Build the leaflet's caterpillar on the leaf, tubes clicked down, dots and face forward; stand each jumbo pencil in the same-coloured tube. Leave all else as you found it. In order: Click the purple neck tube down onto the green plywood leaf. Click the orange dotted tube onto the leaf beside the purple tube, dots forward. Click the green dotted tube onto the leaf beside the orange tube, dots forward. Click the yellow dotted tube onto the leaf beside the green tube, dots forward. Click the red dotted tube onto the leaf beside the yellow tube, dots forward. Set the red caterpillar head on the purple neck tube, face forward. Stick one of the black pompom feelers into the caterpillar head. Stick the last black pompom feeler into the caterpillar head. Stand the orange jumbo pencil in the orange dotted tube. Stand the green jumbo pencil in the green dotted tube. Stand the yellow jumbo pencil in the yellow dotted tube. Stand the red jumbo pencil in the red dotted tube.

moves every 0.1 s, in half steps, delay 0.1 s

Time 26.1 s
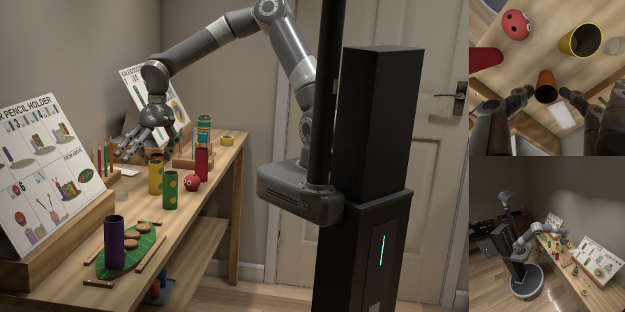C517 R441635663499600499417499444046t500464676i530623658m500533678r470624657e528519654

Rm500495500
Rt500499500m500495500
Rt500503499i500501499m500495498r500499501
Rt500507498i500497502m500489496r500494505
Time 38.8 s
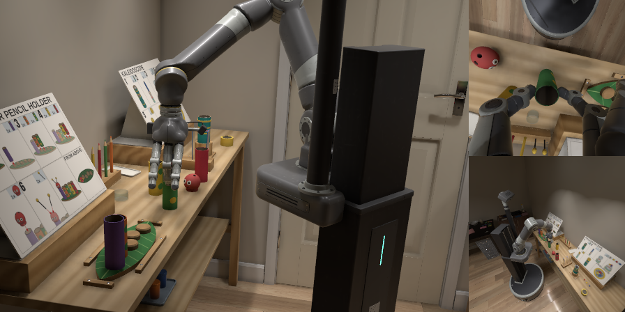C517 R459632611500600499498499400038t500468675i530622659m500529677r470621660e535509644

Rt500511497i500492506r500492506
R500492500i500492506m500485496r500492506
R500484500i500492506r500492506e510496502
R500472500i500492505r500492505e517494498
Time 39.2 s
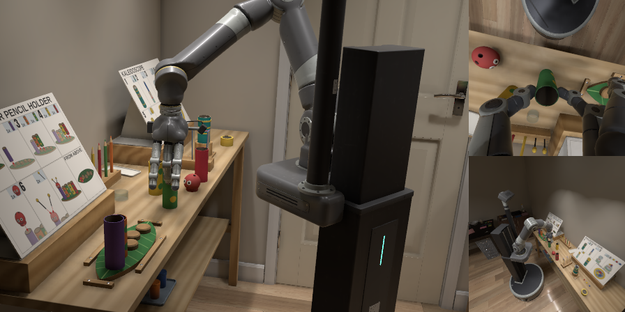C517 R458630611500600499498499400037t500468675i530613667m500529677r470612667e536509644

R500462500i500492505r500492505e521488492
R496450484500496500500i500492505r500492505e517486485
R492444466500488500500i500492505r500492505
R487450437500478500500i500493504r500492504
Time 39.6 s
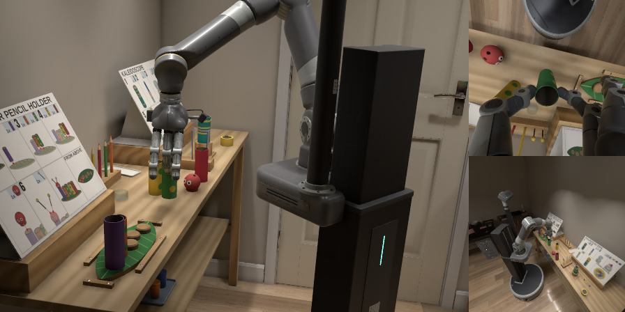C517 R458620607500600499502499400037t500468675i530603673m500529677r470603673e540506641

R481460411500472500500
R476470398500468500500
R475478396499464498500i500498500r500497501
R477484395499464498500
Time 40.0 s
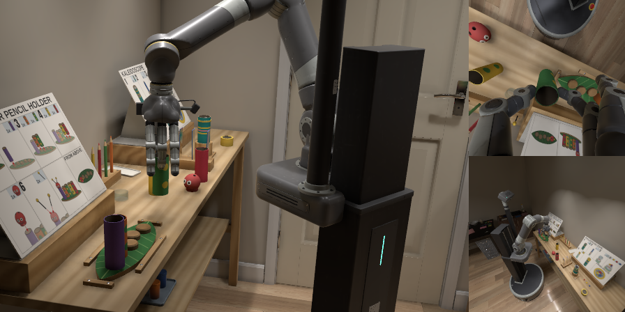C517 R453612586500600499526499404037t500468675i530598675m500529677r470597675e531507635

R475488396498464501500i500498501
R477492395498462501500i500497501
R478496397500462500500
R475504396498464501500
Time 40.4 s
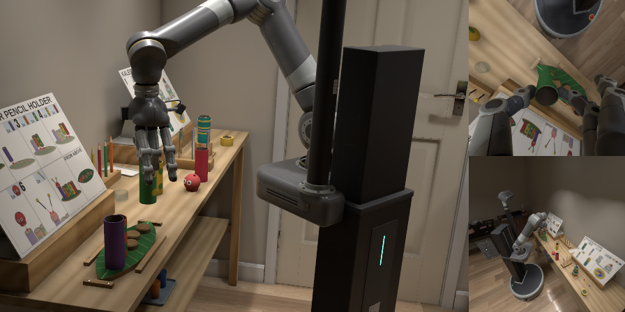C517 R448611563501600499553499415037t500468675i530595676m500529677r470595676e516511628

R476516398498468501500e429536459
R481532411499472503500e432538462
R485544429499478503500
R490550458498486501500
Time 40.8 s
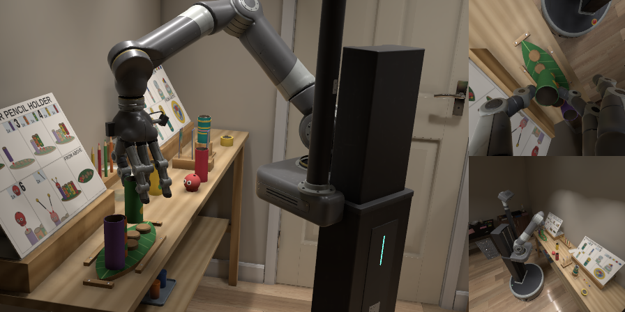C517 R444617543501600500570499429037t500468675i530594676m500529677r470595676e500520618

R496546482498492501500
R498526496
hold
R501500502
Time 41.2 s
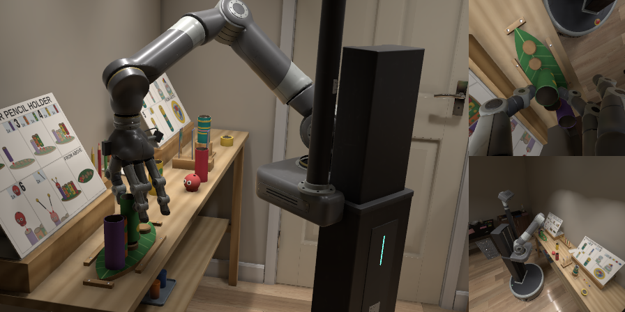C517 R443623540501600499573499431037t500468675i530594676m500529677r470595676e497523617

hold
hold
hold
R501504502499498498500
R499510503
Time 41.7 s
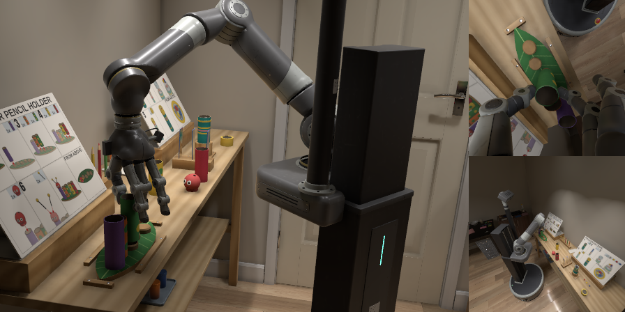C517 R443624540501600499573498432037t500468675i530594676m500529677r470595676e497523617

R499512503497500499500
R500510500
R502508499
R502508499
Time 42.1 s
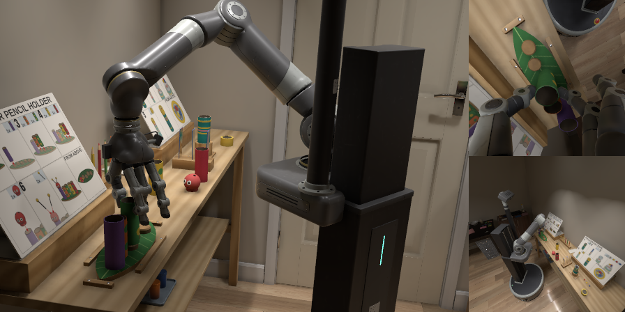C517 R443626540502600498573497432037t500468675i530594676m500529677r470595676e496524618

R500506500
R500504500
hold
hold
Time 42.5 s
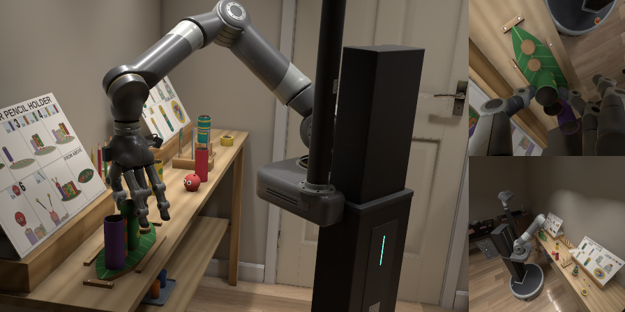C517 R443627540502600498573497432037t500468675i530594676m500529677r470595676e495525618

hold
R501504502
R501508502t500507498m500488497
R500506500t500502499m500496499
Rt500499500m500501500
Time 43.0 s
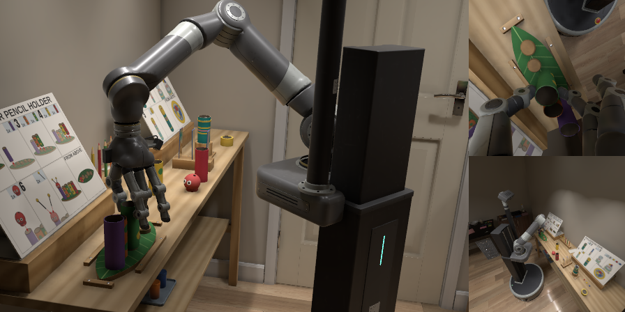C517 R443629540502600498573497432038t500468675i530594676m500529677r470595676e495525618

Rt500498500m500502500
Rt500497500m500503500
hold
hold
Ri500510495m500501500r500510495
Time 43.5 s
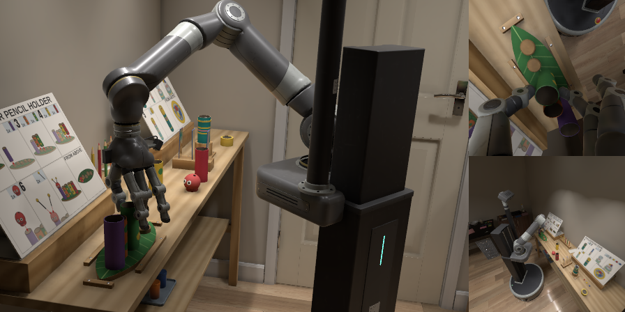C517 R443628540502600498573497432044t500465675i530594676m500532678r470595676e495525618

Rt500499500i500517491m500501500r500519489
Ri500517491m500501500r500520488
R500494500i500519487m500501500r500519488
R500482500i500514490
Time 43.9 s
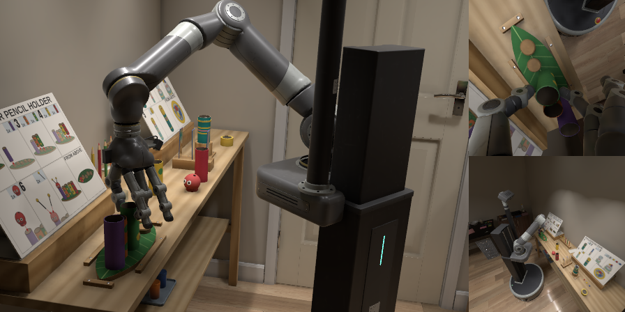C517 R443628540502600498573497432046t500464675i530610668m500533678r470613666e495525618

R502472499t500503500i500512490m500497500r500509493
R502470499t500504500m500496500
R499472498
R499482498t500504501m500496501
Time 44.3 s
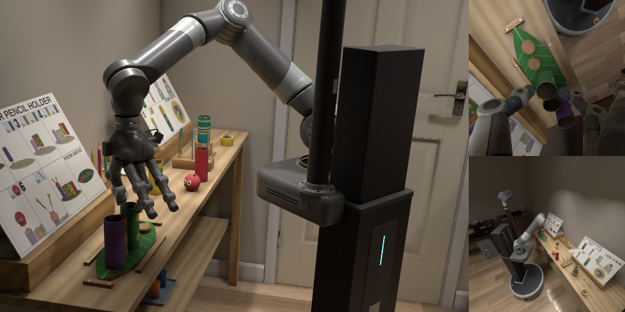C517 R443623540502600497573497432041t500466675i530623657m500531678r470624658e498522617

R502494499t500504501m500496501r500501499
R500502500t500504500m500496500
R500504500t500502499i500500501m500497499
R500506500t500506498i500499502m500491497r500497503
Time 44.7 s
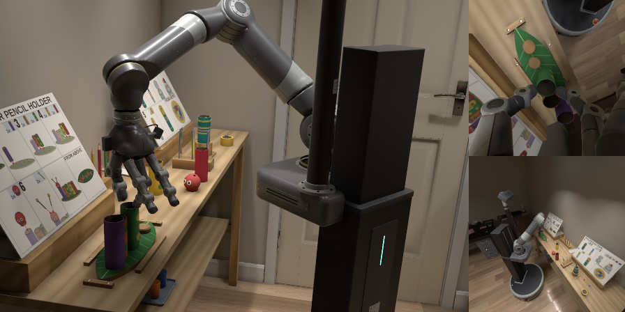C517 R443621540502600498573497432033t500470676i530624657m500527678r470624657e498522617

R500510500t500502500i500500501m500497500r500499500
R500512500t500505499i500496503m500493498r500496503
R501512502t500507498i500493506m500489497r500494505
R501516502i500491507r500493505
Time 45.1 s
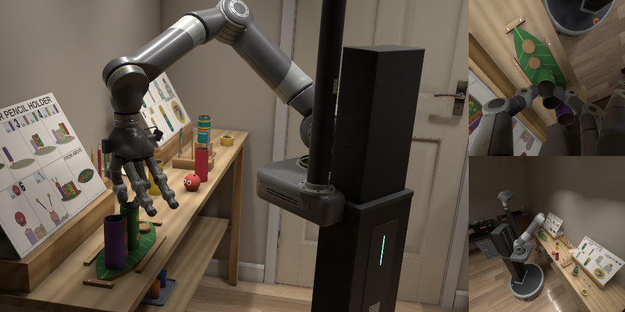C517 R443623540502600497573497432025t500474675i530621660m500522676r470619662e497523617

R501518502i500493506m500491498r500494504
R501520502t500503500i500494504m500495499r500496503
Rt500500501i500497502m500496500r500499501
R499520503m500497500
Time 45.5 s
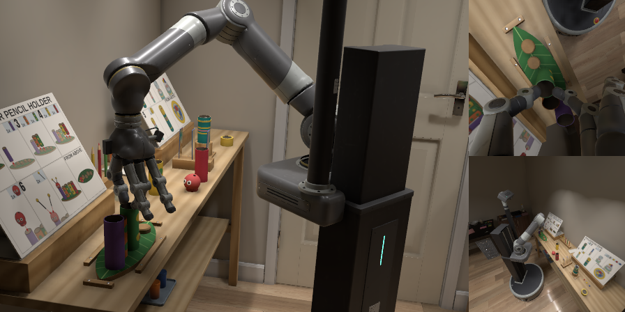C517 R443623539501600497573497432021t500477673i530610669m500521676r470607671e497522617

Rt500499501i500496502m500498500
Ri500498501r500502498
Rt500498501m500499500r500502498
Rt500499501i500498501m500498500r500503498
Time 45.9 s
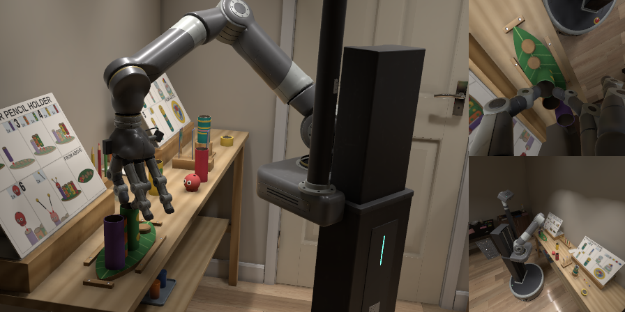C517 R443623539501600498573498432021t500477673i530607671m500521676r470609669e497523617

R499512503t500500501i500497502m500496500r500497502
R499502503m500495500r500494504e496506504
R499488503t500496501i500503498m500500501r500499501e500502504
R500470504t500488502i500512491m500510501r500509493
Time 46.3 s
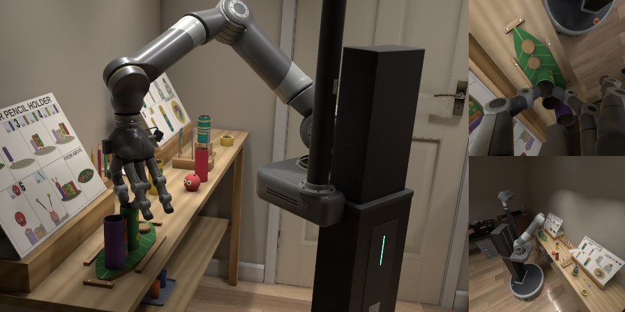C517 R443622540502600498573497432021t500476674i530605672m500520677r470607671e497523618

R500446509500512500500t500483502i500514490m500517502r500511492
R501432520502526499500i500515489m500517501r500509493
R501432547502538499500i500511491r500511491
R503438574500548500500
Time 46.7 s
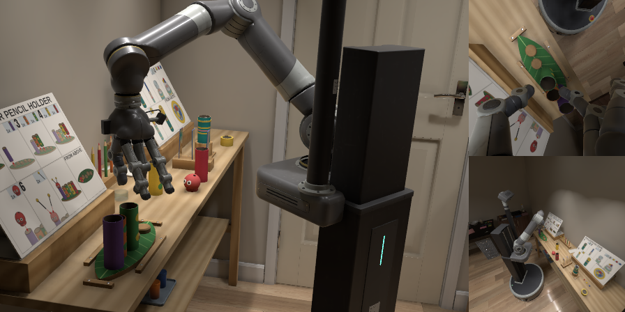C517 R443609545501600498560498420052t500461676i530621660m500537678r470619662e505516619

R503454592500556500500
R502472599500560500500e561470532
R501486600501562497500
R502492599501564497500
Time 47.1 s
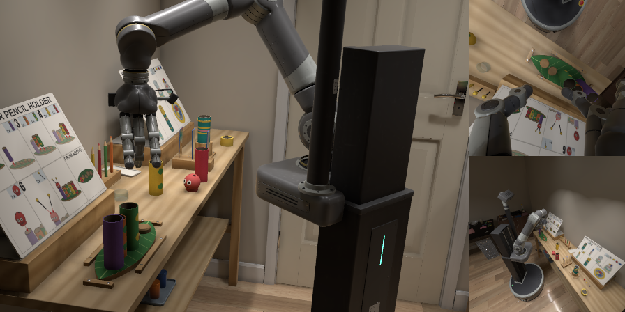C517 R443601566500600497518497402055t500460676i530624657m500539678r470624657e520508626

R503496597502566499500
R503502597502566499500
R501506597502564499500
R501506596502564499500
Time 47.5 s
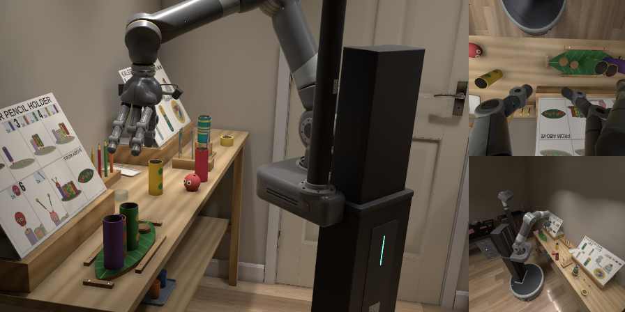C517 R444601588499600498468498405056t500460676i530624657m500539678r470624657e531503628

R501508596502566499500
R501512597502566499500e521496510
R501516597500564500500
R501520597500562500500
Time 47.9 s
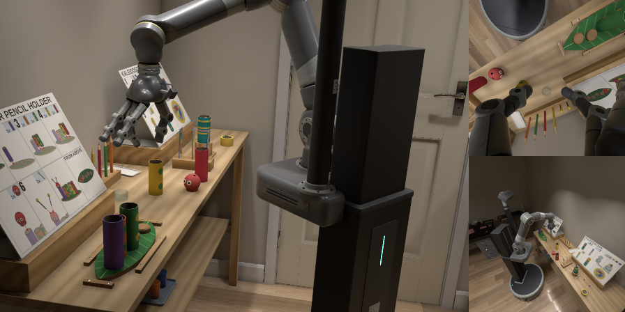C517 R444604610498600499425498434056t500460676i530624657m500539678r470624657e536502629

R502526599502560499500
R501532597502556499500
R501542589500550500500
R501552575500542500500
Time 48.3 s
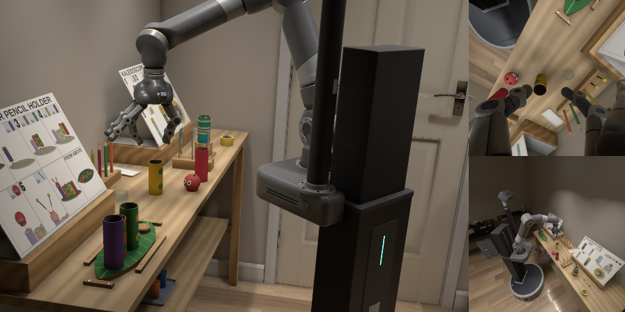C517 R444611631499600499404498472056t500460676i530624657m500539678r470624657e536504634

R500556549502530499500
R499552525503516501500
R500530509501506502500
R501508502
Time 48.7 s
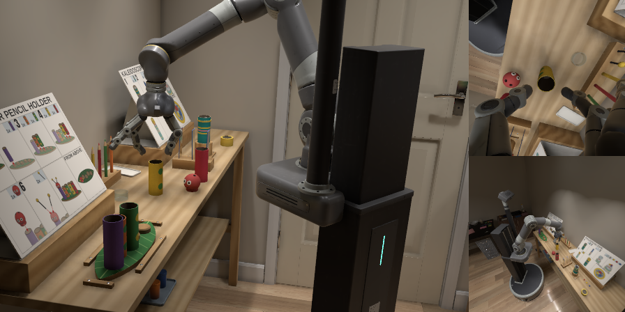C517 R444622638499600499401499488056t500460676i530624657m500539678r470624657e533507638

hold
hold
hold
R502516499
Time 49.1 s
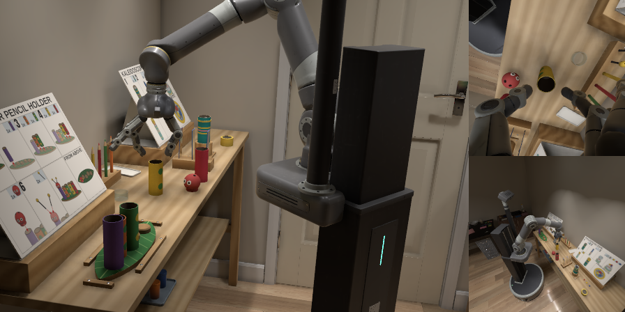C517 R444622638499600499401499487056t500460676i530624657m500539678r470624657e533507638

R502532499
R500538500
R500534500t500505500m500496500
R500528500m500495500
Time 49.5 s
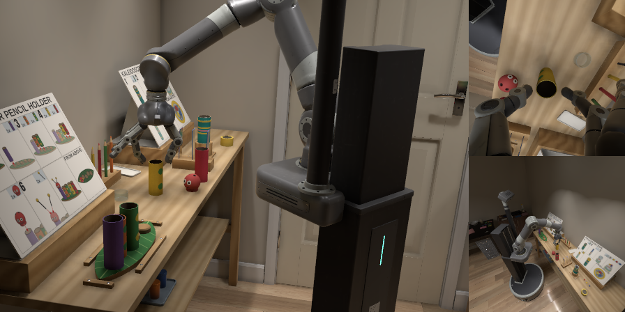C517 R444629638499600499401499487055t500460676i530624657m500538678r470624657e530509640

R500522500t500505500
R500514500t500505500m500495500
R500510500t500505500m500495500
Rt500506500m500495500
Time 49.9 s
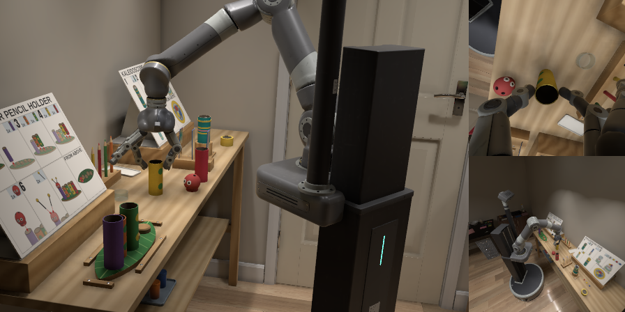C517 R444633638499600499401499487043t500466676i530624657m500532678r470624657e528511642

Rt500502500m500495500
Rt500503499i500500501m500496499r500499500
Rt500506498i500496503m500490497r500496503
Rt500511497i500493506m500484495r500493506
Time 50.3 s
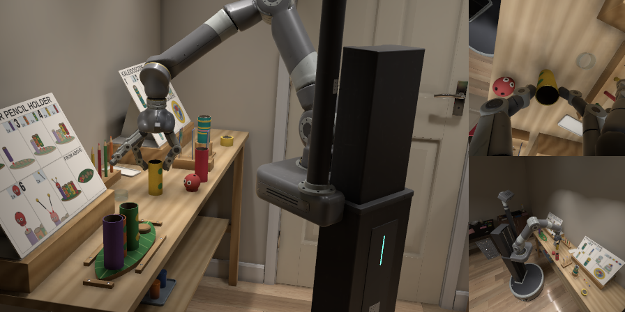C517 R444633638499600499401499487040t500468676i530624657m500531678r470623658e528511642

Rt500511497i500493506r500492506
Rt500511497i500492506m500484496r500492506
R500492500t500511497i500492506r500492506e504502503
R500484500i500492506r500492505e507498501
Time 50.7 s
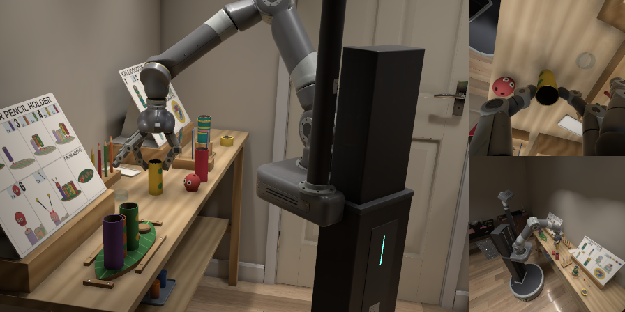C517 R444632638499600499401499487038t500469676i530614665m500530678r470614665e529511642

R500472500i500492505r500492505
R501462497i500492505m500484495r500492505
R501452484502498499500i500492505r500492505
R500446464500496500500i500492505r500492505
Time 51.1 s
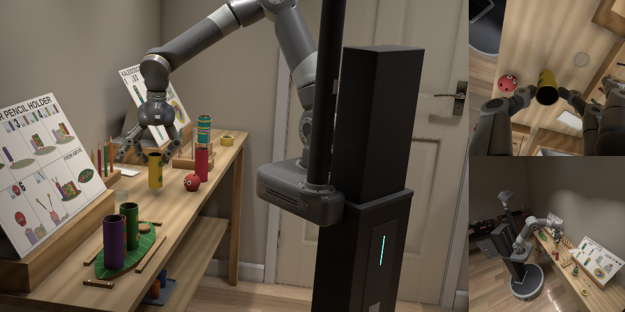C517 R444624637498600500401498487038t500469676i530605671m500530678r470604671e532508639

R498452432499492498500i500492504r500491504
R498462410499488498500
R495470395500486500500
R498478392500486500500i500497501r500498501
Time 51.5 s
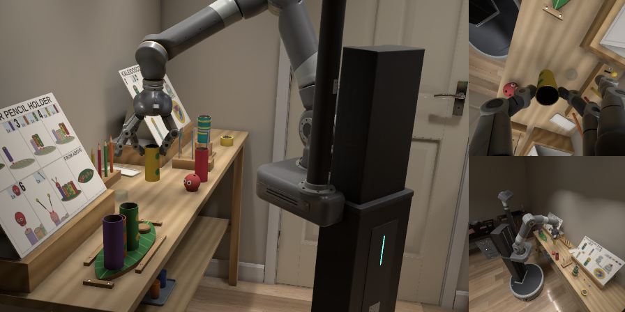C517 R443615618498600500402498479038t500469676i530597675m500530678r470595676e533504630

R499484389500484500500
R497486390500482500500e483500479
R497488390498482501500
R496492393497484499500
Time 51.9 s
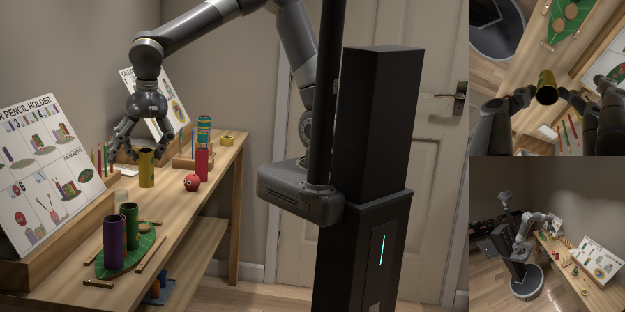C517 R443612594498600500406498466038t500469676i530595676m500530678r470594676e529503624

R497496390497484499500
R496502388498484501500
R497508390498484501500
R499516394498486501500
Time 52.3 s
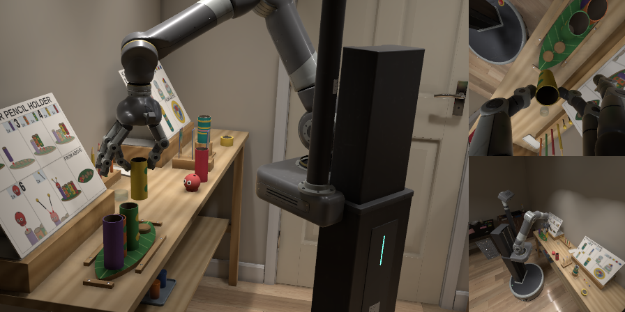C517 R443612569499600499411499455038t500469676i530595676m500530678r470594676e521506618

R497532408500488500500
R498544428500490500500
R498548456498494501500
R499542480497496504500
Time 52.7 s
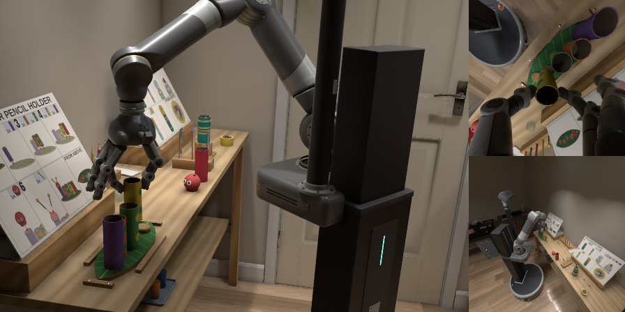C517 R442621553500600500414499448038t500469676i530595676m500530678r470594676e510511613

R501524493
R502508499
R501500502500500500500
hold
